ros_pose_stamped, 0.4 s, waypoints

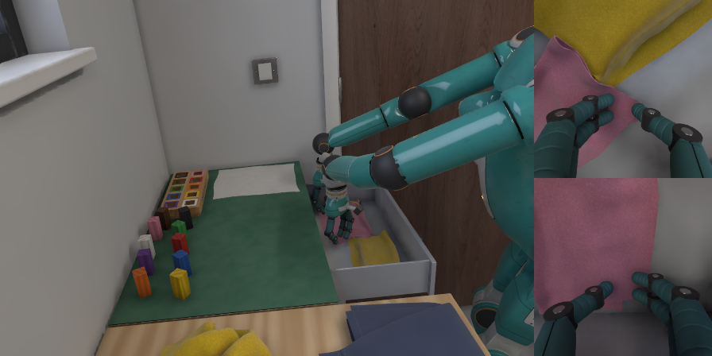R 578 -136 699, -2 -2 -100, 90 44 -3, 22, tips 0 -21 146, 12 19 146, -12 19 146. L 495 33 699, -1 -5 -100, 34 94 -5, 21, tips 0 19 145, 12 -19 146, -12 -19 147. Base. Camera 186 1116 1415, 40 -82 -41, -91 -40 -10
right_pose: {position: {x: 0.5780, y: -0.1356, z: 0.6987}, orientation: {x: -0.528, y: -0.849, z: 0.016, w: 0.002}}
right_gripper: {position: 0.0222}
right_thumb: {thumb_x: 0.0000, thumb_y: -0.0207, thumb_z: 0.1457}
right_index: {index_x: 0.0115, index_y: 0.0187, index_z: 0.1464}
right_middle: {middle_x: -0.0115, middle_y: 0.0185, middle_z: 0.1464}
left_pose: {position: {x: 0.4955, y: 0.0329, z: 0.6987}, orientation: {x: 0.172, y: 0.985, z: -0.028, w: 0.001}}
left_gripper: {position: 0.0209}
left_thumb: {thumb_x: 0.0000, thumb_y: 0.0193, thumb_z: 0.1449}
left_index: {index_x: 0.0115, index_y: -0.0185, index_z: 0.1462}
left_middle: {middle_x: -0.0115, middle_y: -0.0188, middle_z: 0.1466}
base: {forward: 0.0000, left: 0.0000, turn_left: 0.000}

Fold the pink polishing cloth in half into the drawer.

right_pose: {position: {x: 0.5775, y: -0.1359, z: 0.6953}, orientation: {x: -0.528, y: -0.849, z: 0.005, w: -0.001}}
right_gripper: {position: 0.0230}
right_thumb: {thumb_x: 0.0000, thumb_y: -0.0215, thumb_z: 0.1462}
right_index: {index_x: 0.0115, index_y: 0.0192, index_z: 0.1472}
right_middle: {middle_x: -0.0115, middle_y: 0.0192, middle_z: 0.1469}
left_pose: {position: {x: 0.4955, y: 0.0329, z: 0.6957}, orientation: {x: 0.172, y: 0.985, z: -0.023, w: 0.000}}
left_gripper: {position: 0.0234}
left_thumb: {thumb_x: 0.0000, thumb_y: 0.0214, thumb_z: 0.1469}
left_index: {index_x: 0.0115, index_y: -0.0190, index_z: 0.1462}
left_middle: {middle_x: -0.0115, middle_y: -0.0192, middle_z: 0.1467}
base: {forward: 0.0001, left: 0.0000, turn_left: 0.000}
